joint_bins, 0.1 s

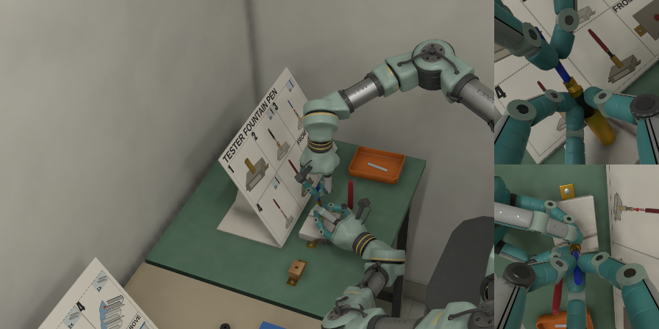R joints 103 31 -115 85 -103 84 -119, 571 -194 961, 4 1 -100, 82 -58 3, 1, tips 0 -9 146, 8 5 146, -7 4 147. L joints 53 -2 -101 80 -18 -82 -142, 568 -186 902, 92 -38 -1, -38 -92 0, 4, tips 0 16 145, 5 -5 144, -4 -4 142. Torso joints 387. Base. Camera 15 921 2166, 42 -62 -66, -86 -49 -9

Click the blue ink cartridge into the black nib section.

127 128 128 128 128 127 128 4 128 128 128 128 128 128 128 128 128 128 128 128 128 128 128 128 47 128 128 128 128 128 128 128 128 128 128 128 128 128
